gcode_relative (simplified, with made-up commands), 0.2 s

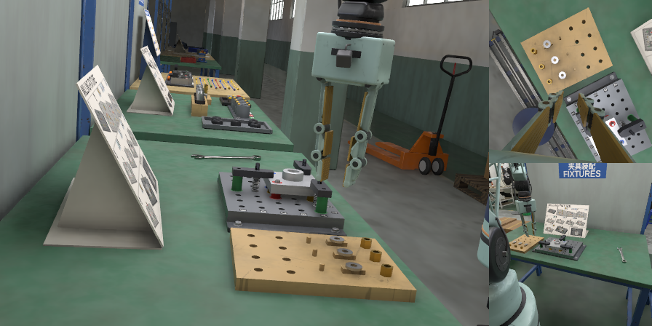R 653 314 129, 0 -1 -100, 81 -58 1, 40. Camera 944 1317 351, -12 -97 -22, -99 10 10

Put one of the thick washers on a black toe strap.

G91 G1 X0.9 Y26.6 Z0.3 A0.0 B-0.1 C-8.1 S39.8
